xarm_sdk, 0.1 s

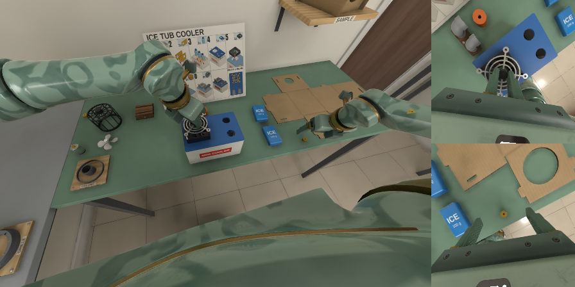R 354 -472 66, 32 -11 -94, -34 -94 0, 94. L 452 -38 167, 18 -24 -95, -80 -60 1, 19. Base. Camera 147 -20 519, 50 -14 -85, -28 -96 0
right.set_servo_cartesian([353.6, -472.2, 66.3, -179.8, -19.6, -19.9])
right.set_gripper_position(727)
left.set_servo_cartesian([451.5, -38.3, 166.6, 179.6, -17.4, -52.7])
left.set_gripper_position(143)
base.move(0.0, 0.0, 0.0)

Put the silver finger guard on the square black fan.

right.set_servo_cartesian([353.7, -471.9, 66.4, -179.9, -19.6, -19.8])
left.set_servo_cartesian([451.0, -38.2, 162.1, 179.6, -17.5, -52.7])
left.set_gripper_position(97)
